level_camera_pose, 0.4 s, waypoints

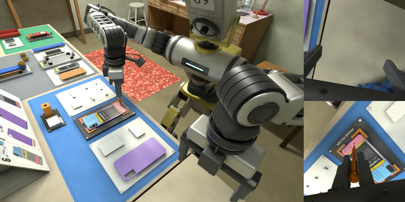R -108 423 525, 0 100 0, 14 0 -99, 13. L 126 346 171, 0 100 0, 73 0 -68, 110. Base. Camera 523, 3 66 75, 100 -4 0
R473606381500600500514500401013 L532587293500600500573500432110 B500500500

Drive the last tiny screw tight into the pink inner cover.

R473606381500600500586500449000
